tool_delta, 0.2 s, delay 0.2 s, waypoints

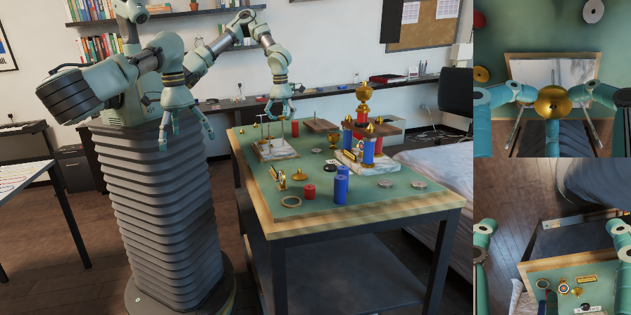R -177 230 773, 0 100 0, 54 0 84, 142, tips 0 -82 147, 71 41 147, -71 41 147. L 163 304 1158, 0 100 0, 61 0 -80, 41, tips 0 30 132, 25 -13 132, -24 -14 132. Base. Camera 463, -4 37 93, 99 10 0

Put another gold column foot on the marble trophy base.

L501500558500501500486t500496498i493503497m508503497 B500500500
